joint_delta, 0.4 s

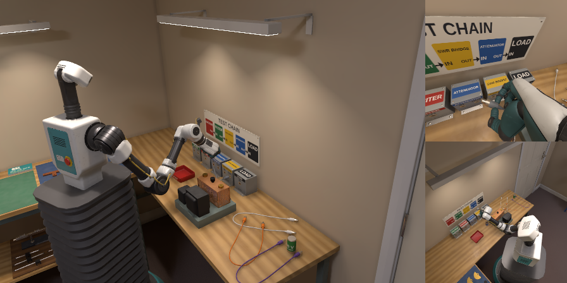R joints 26 11 106 -5 -98 72, 545 -320 172, 33 33 -88, 43 -89 -17, 2, tips 19 34 106, 19 57 108, 6 45 62, -10 43 55, -22 42 50. Torso joints 363. Base. Camera -800 -1256 997, 75 51 -41, 54 -84 -6

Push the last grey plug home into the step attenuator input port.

R542401446404489652498t501510495i502487492m500500500r500500500l501499501 B500500500
